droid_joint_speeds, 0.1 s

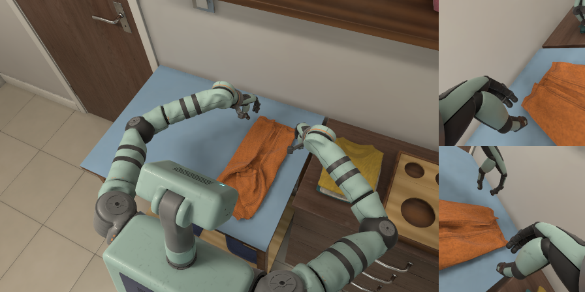R joints 79 51 -53 93 83 -70 51, 633 -92 97, 3 12 -99, 87 48 8, 28, tips 13 19 104, 17 60 105, 4 60 105. L joints 84 46 -58 76 83 -68 54, 690 109 85, 0 -12 -99, -96 29 -3, 28, tips 13 -19 105, 18 -60 106, 3 -60 106. Torso joints 161. Base. Camera -49 -249 1125, 45 32 -83, 46 -89 -10

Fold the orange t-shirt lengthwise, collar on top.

[0.24, -0.41, -0.16, -0.61, -0.19, -0.22, 0.56, 0.65, 0.000, 0.000, 0.000, 0.000, 0.000, 0.000, 0.000, 0.000, 0.000, 0.11, -0.23, -0.06, -0.38, -0.07, -0.05, 0.12, 0.65, 0.000, 0.000, 0.000, 0.000, 0.000, 0.000, 0.000, 0.000, 0.000, 0.000, 0.000, 0.000, 0.00]
